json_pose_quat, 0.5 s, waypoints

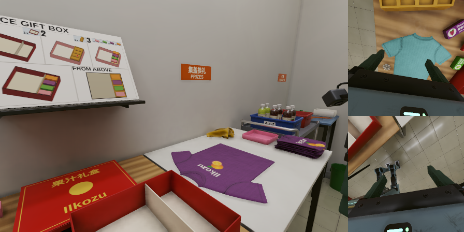R 335 -356 241, 0 0 -100, 0 -100 0, 110. L 488 508 203, 1 -1 -100, 32 -95 1, 110. Base. Head -17 12. Camera 235 -28 398, 94 -29 -20, -30 -96 0
{"right": {"position": [0.335, -0.356, 0.241], "rotation": [0.001, -1.000, 0.000, 0.000], "gripper": 0.110}, "left": {"position": [0.488, 0.508, 0.203], "rotation": [0.004, 0.986, 0.165, 0.002], "gripper": 0.110}, "base": [0.000, 0.000, 0.000], "head": [-0.300, 0.202]}

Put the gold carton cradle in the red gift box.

{"right": {"rotation": [0.000, -1.000, 0.000, 0.000]}, "left": {"position": [0.511, 0.514, 0.190], "rotation": [0.004, 0.982, 0.191, 0.002], "gripper": 0.084}, "head": [-0.299, 0.204]}
